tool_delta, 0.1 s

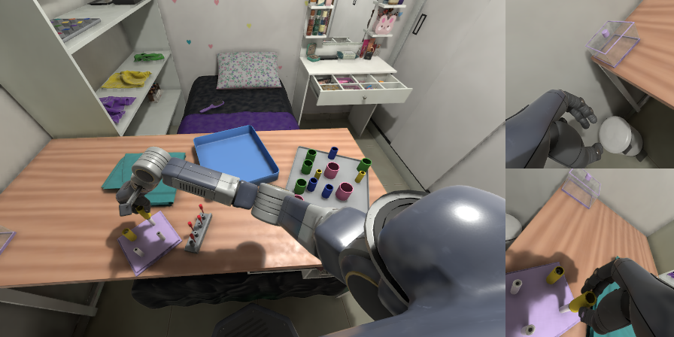R -345 549 312, 1 100 0, -99 1 15, 14, tips 14 32 124, 24 63 125, 6 60 124, -11 43 56, -22 41 51. L -579 499 -20, 0 100 0, 98 0 -19, 29, tips 14 -25 124, 24 -69 125, 6 -69 125, -10 -40 66, -21 -39 60. Base. Head -26 49. Camera 665, 0 75 66, 100 0 0

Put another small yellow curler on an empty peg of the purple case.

R500500503498503500486t501507498i499495498m500498499r500500500l501500501 L500500500500500500499t500500500m500500500r500500500l500500500 B500500500
